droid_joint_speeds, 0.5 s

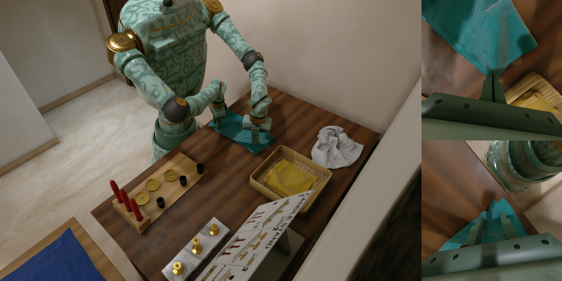R joints 76 7 -109 106 90 -92 72, 305 23 20, 0 0 -100, -88 48 0, 36. L joints 67 3 -67 64 91 -115 30, 533 12 71, -1 1 -100, 88 48 0, 2. Torso joints 313. Base. Camera 943 -691 897, -48 50 -72, 74 67 -2

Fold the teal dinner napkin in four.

[0.08, 0.02, 0.06, 0.10, 0.12, -0.09, 0.07, 0.67, 0.00, 0.00, 0.00, 0.00, 0.00, 0.00, 0.00, 0.98, 0.000, 0.000, 0.000, 0.000]
